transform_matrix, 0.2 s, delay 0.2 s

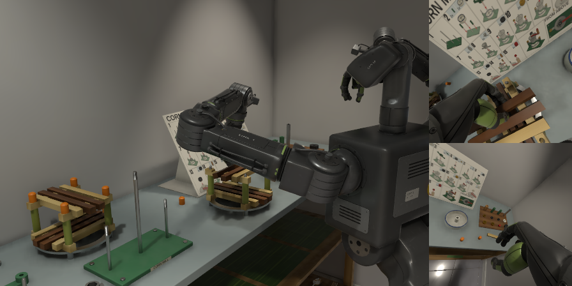R 383 -293 305, -1 0 -100, 100 -10 -1, 33, tips 15 23 125, 24 70 125, 6 70 125, -10 41 66, -21 39 59. L 465 145 130, -37 -15 -92, -85 -35 40, 16, tips 15 -29 125, 24 -60 127, 6 -61 125, -11 -43 56, -22 -41 51. Base. Camera -591 905 545, 81 -52 -26, -54 -84 -2
right matrix: 0.099 0.995 -0.008 0.383 0.995 -0.099 0.000 -0.293 -0.001 -0.008 -1.000 0.305; gripper: 0.033; thumb: 0.015 0.023 0.125; index: 0.024 0.070 0.125; middle: 0.006 0.070 0.125; ring: -0.010 0.041 0.066; little: -0.021 0.039 0.059
left matrix: 0.379 -0.848 -0.370 0.465 -0.926 -0.347 -0.151 0.145 0.000 0.400 -0.916 0.130; gripper: 0.016; thumb: 0.015 -0.029 0.125; index: 0.024 -0.060 0.127; middle: 0.006 -0.061 0.125; ring: -0.011 -0.043 0.056; little: -0.022 -0.041 0.051
base: 0.000 0.000 0.000

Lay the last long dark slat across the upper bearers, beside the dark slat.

right matrix: 0.100 0.995 -0.009 0.383 0.995 -0.100 0.001 -0.293 0.000 -0.009 -1.000 0.305; thumb: 0.015 0.023 0.124; little: -0.021 0.038 0.059
left matrix: 0.379 -0.848 -0.370 0.467 -0.926 -0.347 -0.151 0.145 0.000 0.400 -0.917 0.136; gripper: 0.032; thumb: 0.015 -0.022 0.124; index: 0.024 -0.069 0.125; middle: 0.006 -0.068 0.125; ring: -0.010 -0.041 0.062; little: -0.021 -0.039 0.056
